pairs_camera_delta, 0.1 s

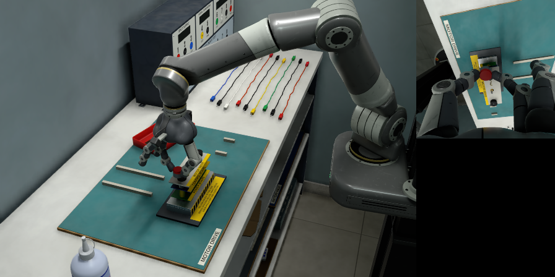R -84 80 1318, 0 83 55, -84 -30 46, 24, tips 0 -24 175, 30 101 174, 0 23 178, -30 97 175. Base. Camera 992, -1 -83 -55

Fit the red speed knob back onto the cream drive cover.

position x=+15 y=-29 z=+36 rotation rx=-0.4 ry=+10.6 rz=+6.8 grip=-15 thumb thumb_x=+0 thumb_y=+8 thumb_z=-3 index index_x=+0 index_y=-4 index_z=+1 middle middle_x=+0 middle_y=-13 middle_z=-4 ring ring_x=+0 ring_y=-3 ring_z=+1 | base forward=+0 left=+0 turn_left=+0.0
